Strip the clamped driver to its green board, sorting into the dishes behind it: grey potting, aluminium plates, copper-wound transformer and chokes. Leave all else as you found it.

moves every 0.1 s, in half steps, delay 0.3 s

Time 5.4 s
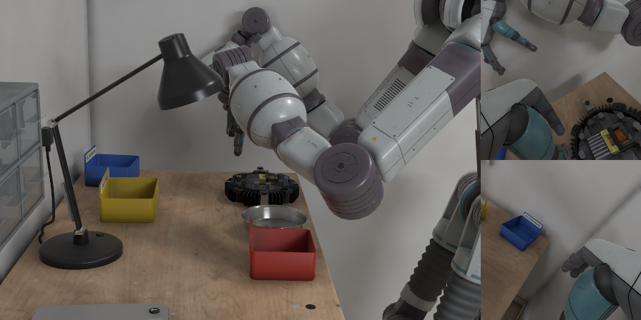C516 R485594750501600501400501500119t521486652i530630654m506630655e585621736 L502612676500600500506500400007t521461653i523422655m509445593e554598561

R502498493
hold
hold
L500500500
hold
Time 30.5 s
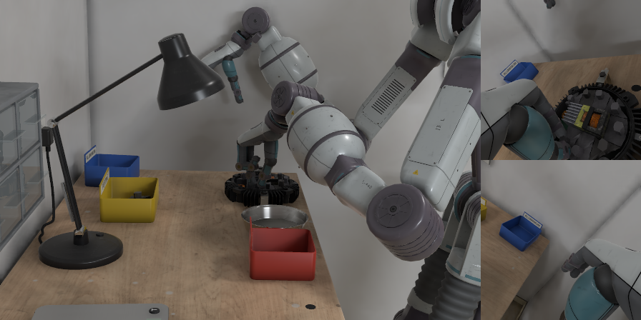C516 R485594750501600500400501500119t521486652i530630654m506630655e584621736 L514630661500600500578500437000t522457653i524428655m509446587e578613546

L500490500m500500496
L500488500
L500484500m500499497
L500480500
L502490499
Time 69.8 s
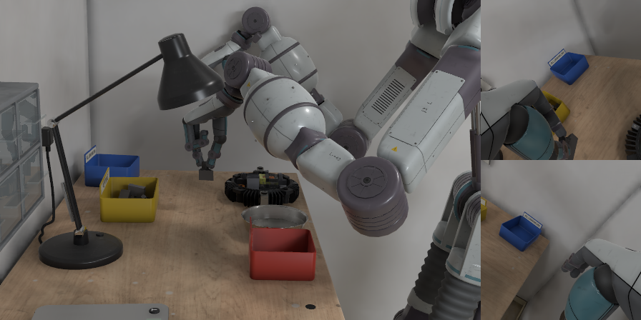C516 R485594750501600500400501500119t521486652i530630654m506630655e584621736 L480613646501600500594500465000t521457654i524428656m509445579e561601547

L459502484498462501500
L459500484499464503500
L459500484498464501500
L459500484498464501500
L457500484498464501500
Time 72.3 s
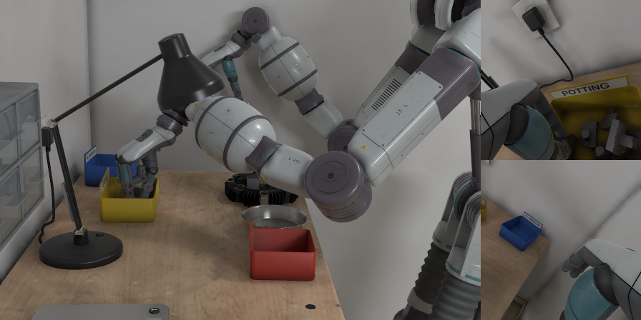C516 R485594750501600500400501500119t521486652i530630654m506630655e584621736 L444632631500600500584500554000t521457654i524428656m509445579e551605572

Lt500501500i500499500
Lt500503500i500497500
Lt500505499i499494499m500501503
L500502500500498500500i499496499m500500505
Lt500504500i499498500m500503507
L500492500500500500500i500501500m500501508
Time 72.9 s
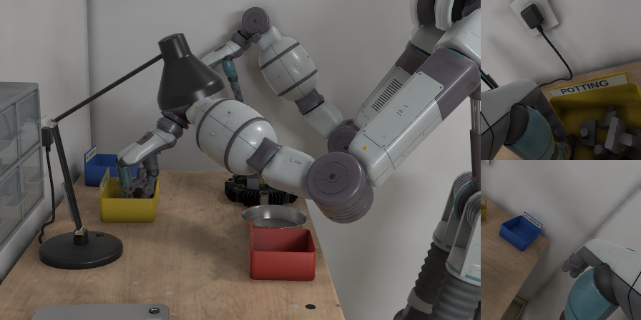C516 R485594750501600500400501500119t521486652i530630654m506630655e584621736 L444633631500600500584500554004t521459654i524426656m509445579e551605571

L500470500m500499505
L508450504500502500500t500503500i500500499m500499505
L529438518500510500500t500499500
L549444528500518500500i500499500m499500503
L559464533500528500500m499500502e512502473
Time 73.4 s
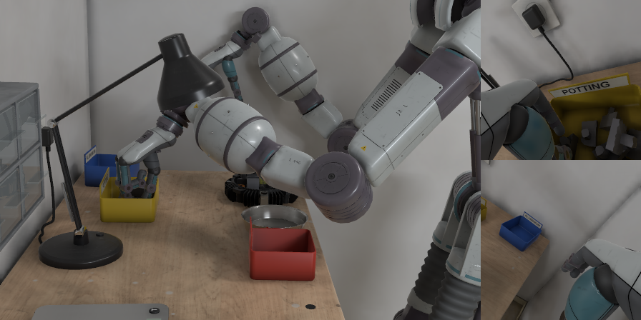C516 R485594750501600500400501500119t521486652i530630654m506630655e584622736 L444630631500600500584500554009t521464653i523422655m509446588e551605571

L560486535500534500500e519504467
L560496535499536498500t500499500m500500501
L558498536501538497500
L557500534502538499500
L559502533502538499500
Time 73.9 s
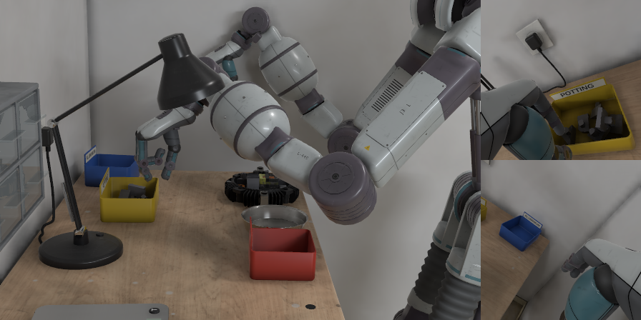C516 R485594750501600500400501500119t521486652i530630654m506630655e584621736 L456619638499600499593501537009t521463653i523421655m508446592e553604566

L560500535501538497500
L557500534499538498500
L557502534502538499500e514498472
L557502534502538499500e512496473
L557500534501538497500e512496477
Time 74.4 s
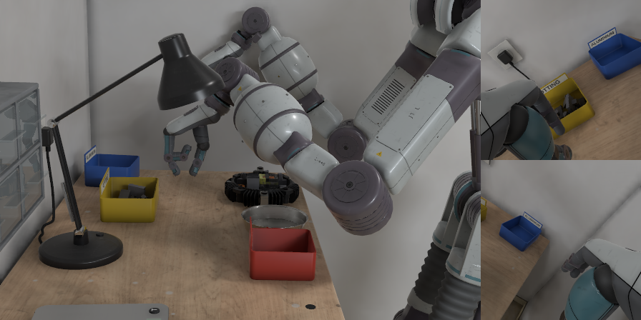C516 R485594750501600500400501500119t521486652i530630654m506630655e584621736 L474619648500600499600500499008t521462653i523421655m508446592e559606558

L558500536501538497500e510496480
L557500534502538499500
L559504533502538499500
L557500534501538497500
L557500534499538498500
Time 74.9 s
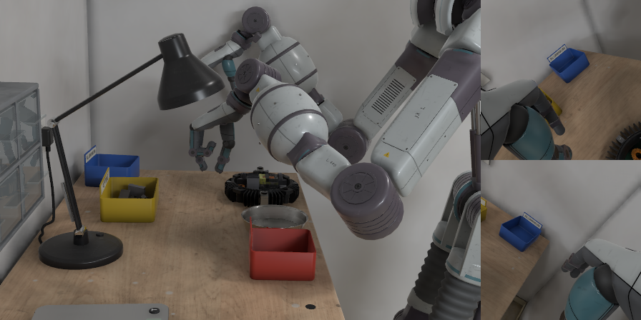C516 R485594750501600500400501500119t521486652i530630654m506630655e584621736 L489619658499600499594500465008t521462653i523421655m508446593e562605552

L558500536502538499500
L558502536502538499500
L557502534501538497500
L557500534501538497500
L557500534502538499500
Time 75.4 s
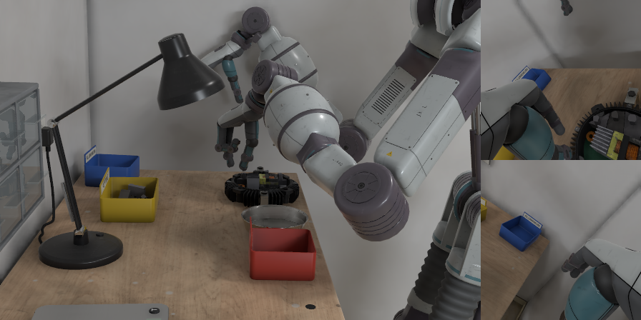C516 R485594750501600500400501500119t521486652i530630654m506630655e584621736 L503619666499600500578500437008t521462653i523421655m508446593e563604549

L560504537500538500500
L563508540499536498500
L563514540501532497500
L550524530501520497500
L533528519501510497500
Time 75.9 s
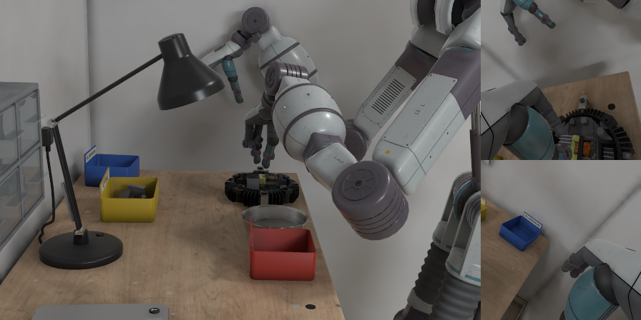C516 R485594750501600500400501500119t521486652i530630654m506630655e584621736 L519619675499600500551500414008t521462653i523421655m508446593e562604550

L515518508
L504504501500500500500
L500500500
hold
hold
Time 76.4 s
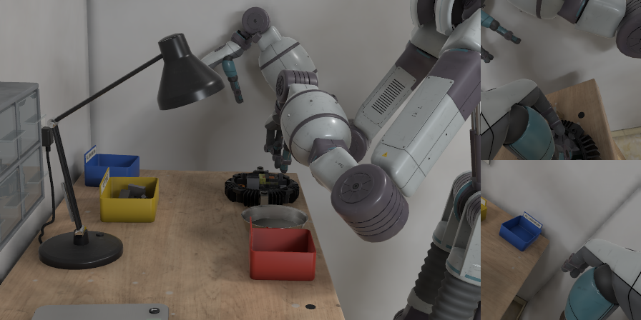C516 R485594750501600500400501500119t521486652i530630654m506630655e584621736 L530624682500600500536500407008t521462653i523421655m508446593e563606553

L498508501
L498514501
L500520500
L500520500
L500518500
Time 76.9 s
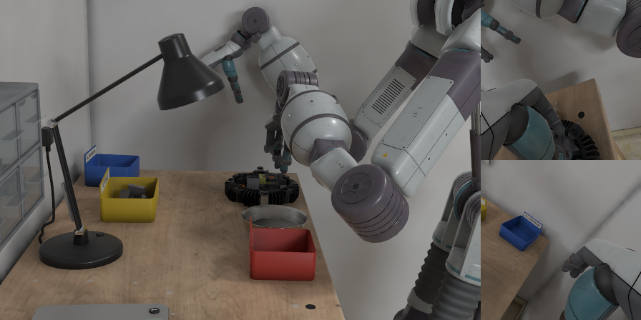C516 R485594750501600500400501500119t521486652i530630654m506630655e584621736 L530625682500600500536500407008t521462653i523421655m508446593e563606553

L500512500
hold
hold
hold
Lt500496500i500504500
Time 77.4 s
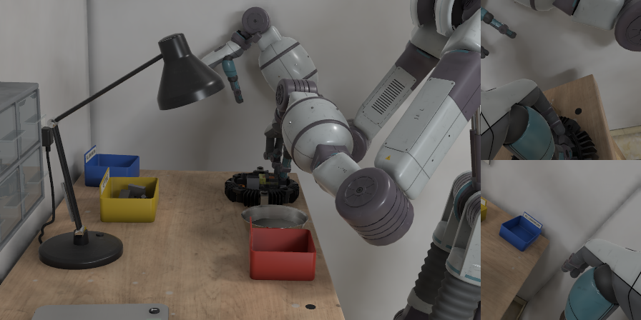C516 R485594750501600500400501500119t521486652i530630654m506630655e584621736 L530630682500600500536500407008t521462653i523421655m508446593e565608552

Lt500495500i500505500
hold
Lt500496500i500501500
Lt500496500
Lt500498500
Lt500495498i501508498m500500499
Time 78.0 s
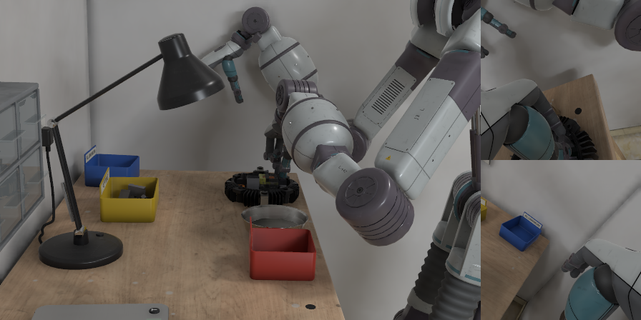C516 R485594750501600500400501500119t521486652i530630654m506630655e584621736 L530630682500600500536500407002t521458653i524424655m508446593e565608552

Lt501488496i502516495m500500496
Lt502481493i504523492
Lm500500496
Lt502481493m500500496
L500498500m500500496
L500496500m500500496
L500492500m500500496
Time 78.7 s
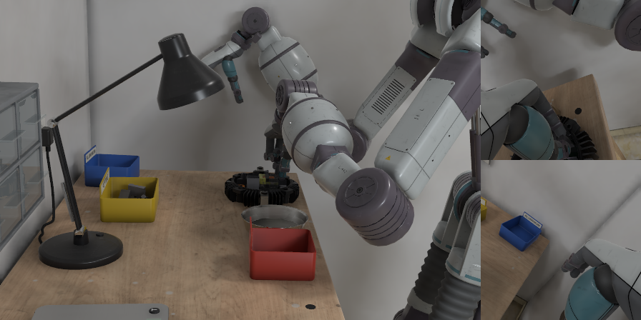C516 R485594750501600500400501500119t521486652i530630654m506630655e584621736 L530630682500600500536500407000t521455653i524427655m508446589e565608552

L500490500
L500488500m500500496
L502484499
L502484499
L502492499t503481493m500499498
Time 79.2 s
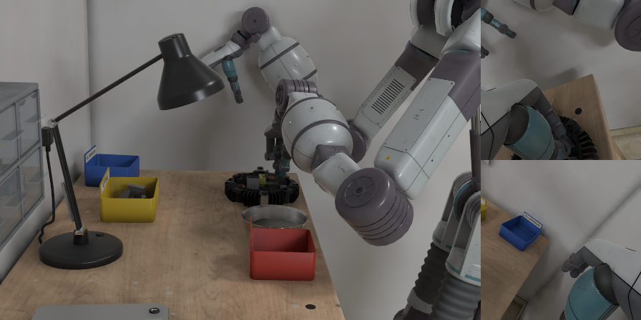C516 R485594750501600500400501500119t521486652i530630654m506630655e584621736 L530629682500600500536500407000t521455653i524427655m508445582e565608552

L500490500
L498492501
hold
hold
hold
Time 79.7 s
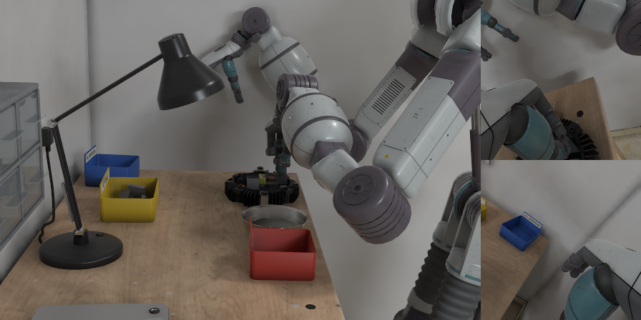C516 R485594750501600500400501500119t521486652i530630654m506630655e584621736 L530626682500600500536500407000t522455653i524427655m509444579e563607553

L500476500t502483494i503520493
L495452497t502485495i503517494
L472444486500492500500t502486496i502516495
L447450473500480500500t502487496i502515495
L439466467500470500500t502488496i502514495
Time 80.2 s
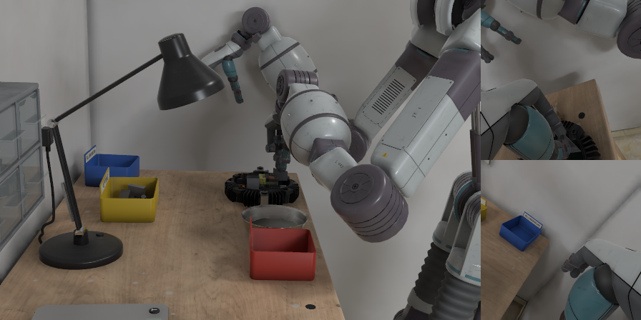C516 R485594750501600500400501500119t521486652i530630654m506630655e584621736 L530622682500600500536500407000t521455653i524427655m509444579e563606553

L441484468500466500500
L445496472500464500500t502488496i502513496
L445498474500464500500i502512496
L445498474498464501500t502489497
L445500474498462501500
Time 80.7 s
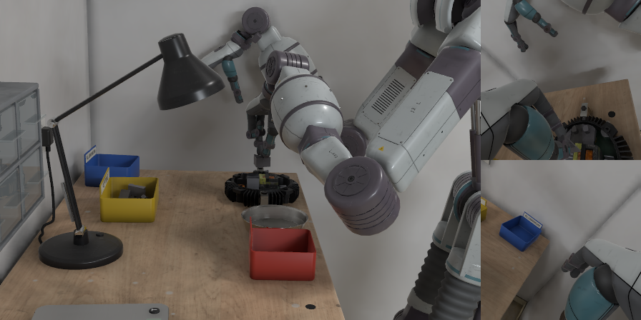C516 R485594750501600500400501500119t521486652i530630654m506630655e584621736 L517613675500600500557500417000t522456653i524427655m509444579e559602552

L445500474500462500500
L447502473501464502500
L447500471499464503500
L447502471498464501500
L447502473498462501500e490500514
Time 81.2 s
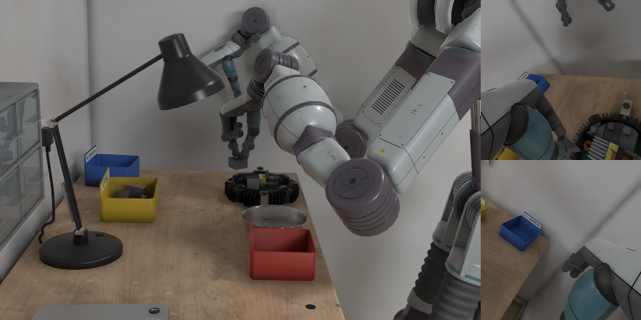C516 R485594750501600500400501500119t521486652i530630654m506630655e584621736 L500613667501600501583500444000t522456653i524427655m509444579e560604553

L445502474498462501500
L445500474499464503500
L445500474499464503500
L447500473498464501500i502511497
L445500474498464501500t501488497
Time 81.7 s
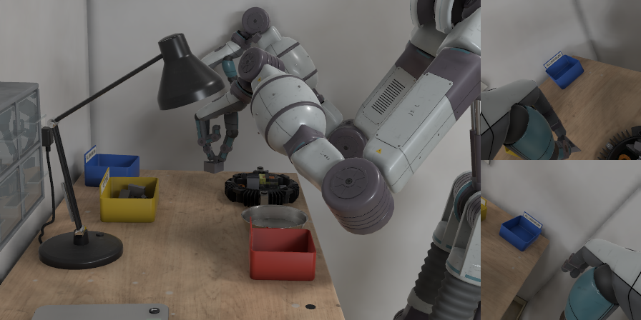C516 R485594750501600500400501500119t521486652i530630654m506630655e584621736 L486613659501600501597500476000t522456653i524427655m509444579e557604558

L445500474498462501500
L445502474498462501500t501489497
L448500475498464501500
L447500473498464501500e479490526
L445500474499464503500e477488526
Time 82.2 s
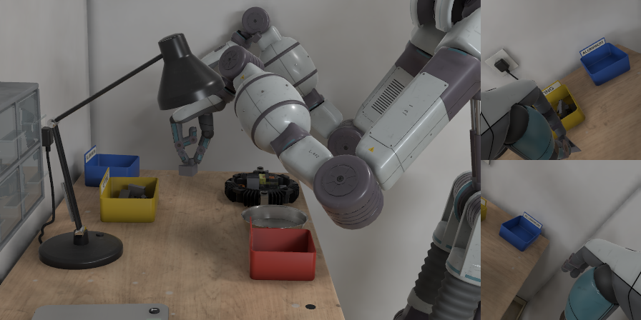C516 R485594750501600500400501500119t521486652i530630654m506630655e584621736 L473613653501600501600499507000t522455653i524426655m509444579e554605563

L445500474499462503500
L445502474498462501500
L445500474498464501500
L445500474498464501500
L445500474498464501500
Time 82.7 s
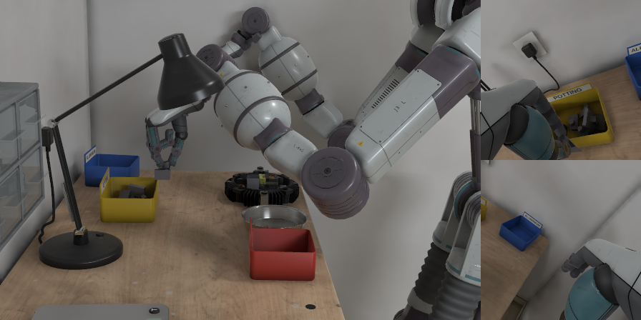C516 R485594750501600501400501500119t521486652i530630654m506630655e584621736 L456613644501600501590499544000t522456653i524426655m509444579e548602573

L440504469498464501500
L433504467498466501500e470472531
L440508469499478503500e475474519
L452510475499490503500e483482507
L474510485
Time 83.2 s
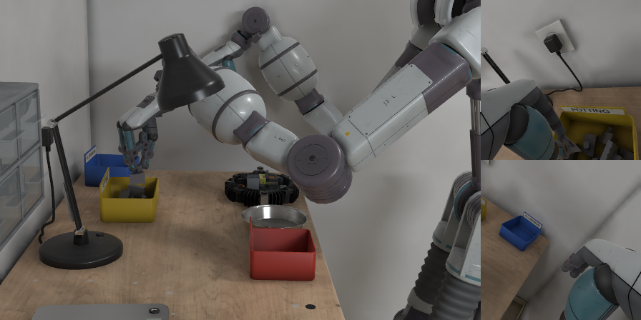C516 R485594750501600501400501500119t521486652i530630654m506630655e584621736 L442613637501600500573499569000t522455653i524426655m509444579e542599581

hold
hold
hold
hold
hold
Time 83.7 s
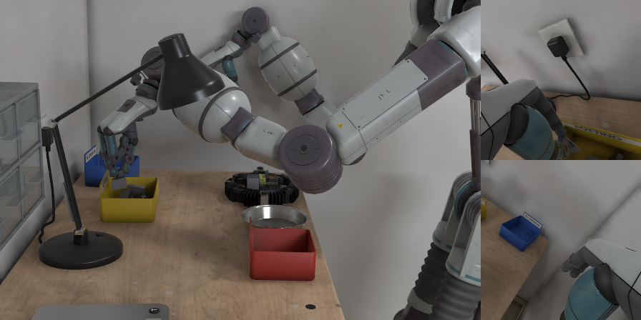C516 R485594750501600500400501500119t521486652i530630654m506630655e584621736 L434615633500600500567500574000t522456653i524426655m509444579e538594584

L500520500
L500542500
L501566502
L499572503
L501562502
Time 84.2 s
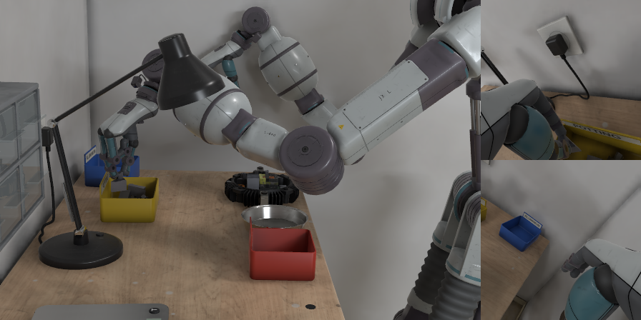C516 R485594750501600500400501500119t521486652i530630654m506630655e584621736 L434620633500600500567500574000t522456653i524426655m509444579e540596584

L500538500t501492497i501509497
L500520500t501498499i501503499
L503520501t501501500i500499500
hold
Lt501503501
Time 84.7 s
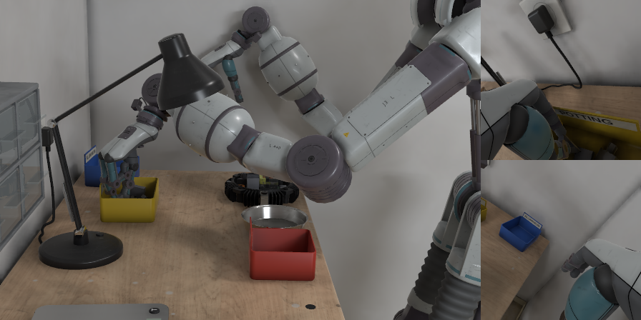C516 R485594750501600500400501500119t521486652i530630654m506630655e584621736 L434631633500600500567500574000t521455653i524426655m509444579e543600585

Li500500499
Lt501506501i500498500
Lt501506501
L498508501501500497500t501505501i500499500
Lt500502500i500499500
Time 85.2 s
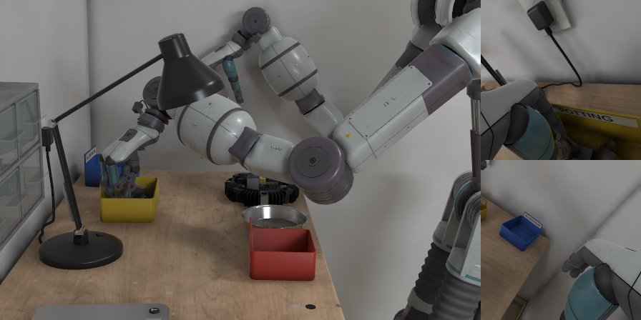C516 R485594750501600500400501500119t521486652i530630654m506630655e584622736 L434632633499600500567501574002t521456653i524423655m509444579e543600585

Lt500500499
Lt500499500
Lt500499500i501498500
hold
L496504501
L496482501e491488497
L501458504t500502500i500497500m500501502e486482494
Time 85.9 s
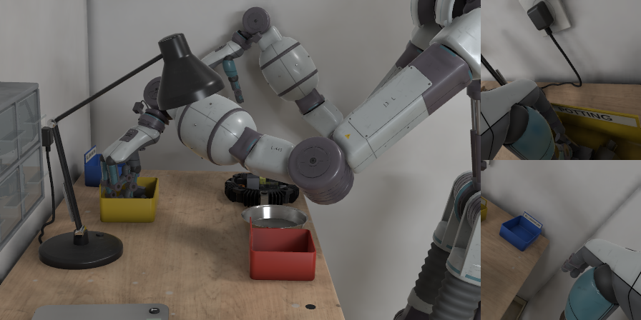C516 R485594750501600500400501500119t521486652i530630654m506630655e584621736 L434632633499600499567501574007t522461653i524422655m509444579e543601585

L524438515502506499500i500499500m500501507
L552440532501514497500i499501500m500502509
L572460542499524498500m500501509
L579480548500534500500m500500507
L581498550499538498500m500499504e531524467
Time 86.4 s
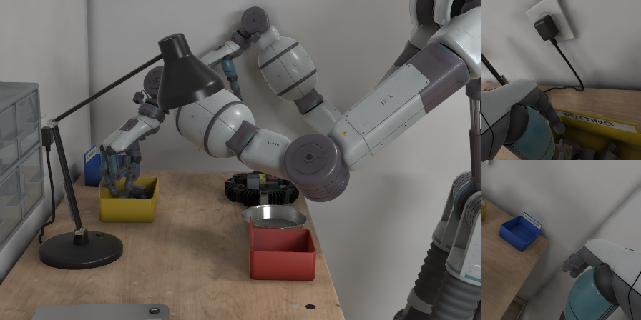C516 R484594750501600500400501500119t521486652i530630654m506630655e584621736 L436624635499600500568500573009t522462653i524419655m509445581e542599584

L579502548499538498500m500500503e527520466
L579500548499540498500m500500502e528518470
L581502550501540497500e529518474
L580500548501538497500m500499501e526516475
L581502550501538497500e524514477
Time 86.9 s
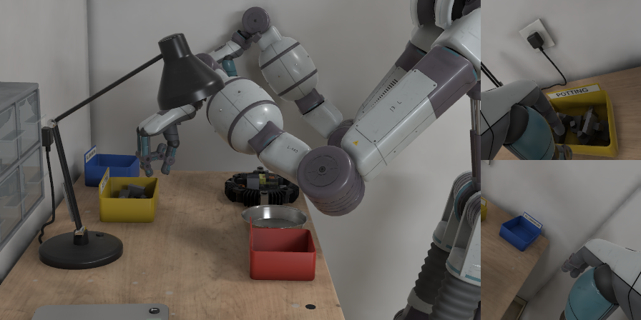C516 R485594750501600500400501500119t521486652i530630654m506630655e584621736 L458619648499600499588501547008t522462653i523421655m509446592e550605575

L581504550501540497500
L579500548502540499500
L580504548501540497500
L580502548499538498500
L579500550499538498500
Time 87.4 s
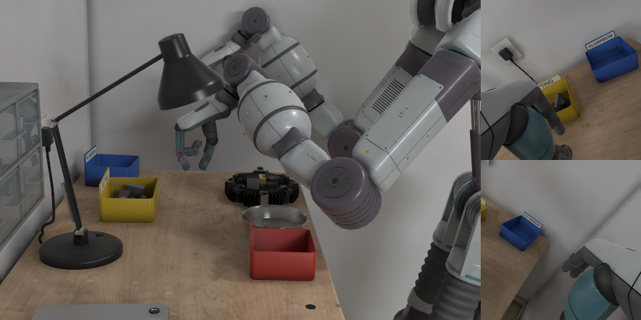C516 R485594750501600500400501500119t521486652i530630654m506630655e584621736 L477618660499600500599501516008t522462653i523421655m509446593e555608571

L579502550501540497500e508504491
L579500548502540499500e505502490
L579502548502538499500e507504496
L584506551501536497500
L582512551501534497500
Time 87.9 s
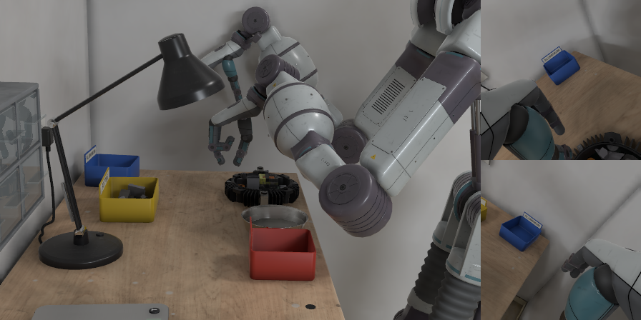C516 R485594750501600500400501500119t521486652i530630654m506630655e584621736 L499619673500600499598500480009t522462653i523421655m509445593e559610568

L563522540501522497500
L542530524500510500500
L520522510
L505508503
hold
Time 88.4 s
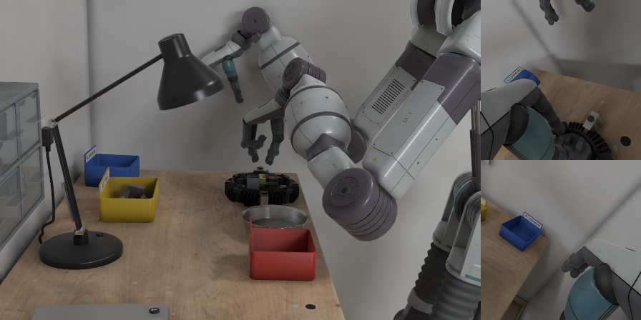C516 R485594750501600500400501500119t521486652i530630654m506630655e584621736 L519621686500600500587500452009t522462653i523421655m509445593e562613569

hold
L500508500
L500514500
L500520500
L500522500
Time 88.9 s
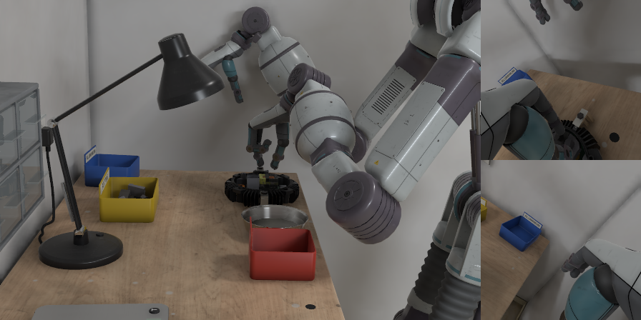C516 R485594750501600500400501500119t521486652i530630654m506630655e584621736 L522624687500600500587500450009t522462653i523421655m509445593e564614569

L500520500
L500514500
L500506500
hold
Lt499498500i500503500
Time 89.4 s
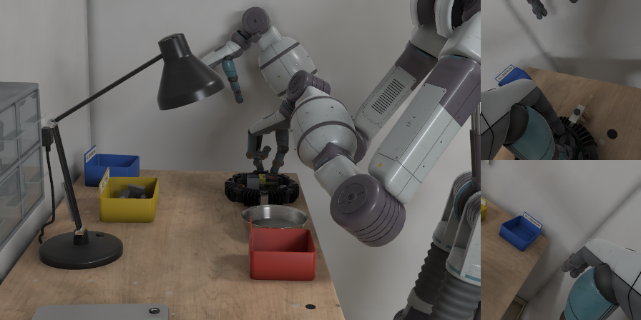C516 R485594750501600500400501500119t521486652i530630654m506630655e584621736 L522629687500600500587500450009t522462653i523421655m509445593e566615568

Lt499495500i500506500
Li501506500
Lt500495500i501507500
Lt500495500i500501499
Lt500495500i500501499
Lt501493498i502511497m500500499
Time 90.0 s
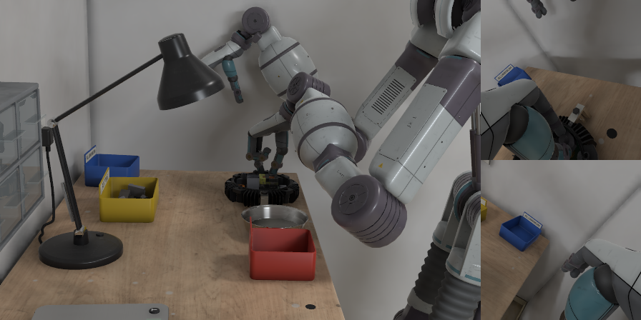C516 R485594750501600500400501500119t521486652i530630654m506630655e584621736 L522630687500600500587500450003t521459653i523424656m509445593e566616568

Lt502487495i503520494m500501496
Lt502481492i504526491
Lm500500496
L502498499t502480493m500500496
L502496499m500500496
